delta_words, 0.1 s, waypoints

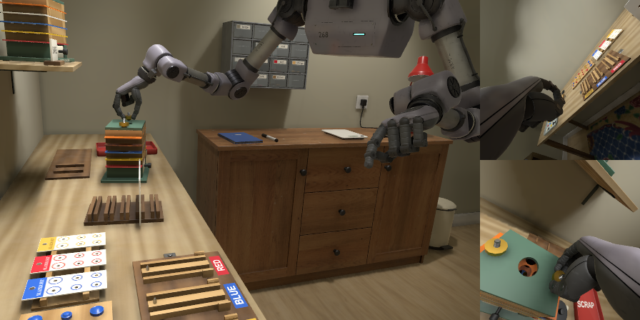R -371 204 1286, 0 100 1, -100 0 -3, 19, tips 18 30 124, 22 62 124, 5 65 125, -12 41 58, -27 39 54. L 287 177 642, -10 86 -51, 83 36 44, 0, tips 32 -78 94, 26 -110 121, 5 -40 64, -11 -38 59, -27 -36 54. Base. Camera 396, 1 26 97, 100 -5 0

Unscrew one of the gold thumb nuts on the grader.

R away 2 ccw 39 close 14t497518494i500496499m500490496r500501498l500500499 L left 1 tipaway 0t500500500i500501500m500500501r500500500l500500500 B500500500
